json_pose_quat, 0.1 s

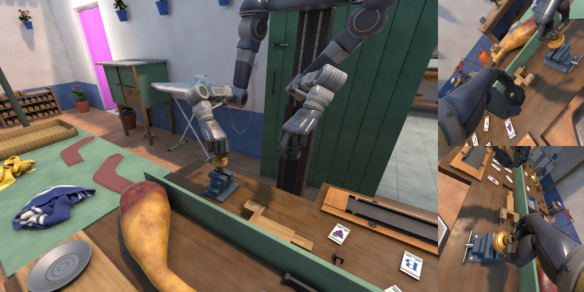R 478 -123 170, 0 0 -100, 35 94 0, 13, tips 18 27 107, 18 66 107, 6 44 74, -10 40 66, -21 39 59. L 415 118 233, 0 0 -100, -94 34 0, 52, tips 15 -13 124, 24 -79 126, 6 -80 125, -10 -43 56, -22 -42 51. Base. Camera 996 284 555, -70 -55 -46, -60 80 -4
{"right": {"position": [0.478, -0.123, 0.170], "rotation": [0.003, 0.178, 0.984, -0.002], "gripper": 0.013, "thumb": [0.018, 0.027, 0.107], "index": [0.018, 0.066, 0.107], "middle": [0.006, 0.044, 0.074], "ring": [-0.010, 0.040, 0.066], "little": [-0.021, 0.039, 0.059]}, "left": {"position": [0.415, 0.118, 0.233], "rotation": [0.001, -0.573, 0.819, -0.002], "gripper": 0.052, "thumb": [0.015, -0.013, 0.124], "index": [0.024, -0.079, 0.126], "middle": [0.006, -0.080, 0.125], "ring": [-0.010, -0.043, 0.056], "little": [-0.022, -0.042, 0.051]}, "base": [0.000, 0.000, 0.000]}

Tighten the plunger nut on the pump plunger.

{"right": {"position": [0.479, -0.121, 0.170], "rotation": [0.002, -0.043, 0.999, -0.001], "thumb": [0.018, 0.027, 0.106], "middle": [0.006, 0.043, 0.073], "little": [-0.021, 0.039, 0.060]}, "left": {"gripper": 0.037, "thumb": [0.016, -0.026, 0.123], "index": [0.023, -0.074, 0.125], "middle": [0.006, -0.074, 0.124]}}
